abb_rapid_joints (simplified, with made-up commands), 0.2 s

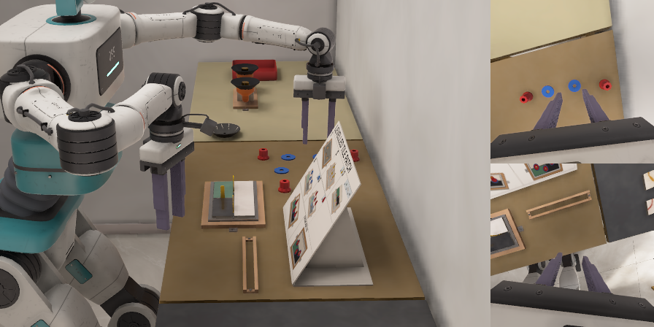R joints 94 58 -93 139 -88 88 -79, 295 -198 112, 0 0 -100, -33 -95 0, 51. L joints 85 44 -91 59 -90 85 -75, 575 385 57, -1 0 -100, 100 0 -1, 51. Torso joints 270. Base. Camera 577 -1612 822, -9 92 -39, 100 9 -1
T_ROB_R: MoveAbsJ [94.1,57.7,-93.5,139.5,-88.4,88.3,-79.3], v10, fine, tool0;
T_ROB_R: g_MoveTo 50.8;
T_ROB_L: MoveAbsJ [85.1,44.3,-91.2,59.1,-90.2,84.9,-75.0], v10, fine, tool0;
T_ROB_L: g_MoveTo 51.0;
Set_torso [270.2];
Set_base [0.0,0.0,0.0];

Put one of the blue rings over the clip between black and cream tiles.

T_ROB_L: MoveAbsJ [84.4,43.8,-91.1,56.5,-90.8,83.5,-77.4], v80, fine, tool0;
Set_base [-0.2,0.0,0.0];
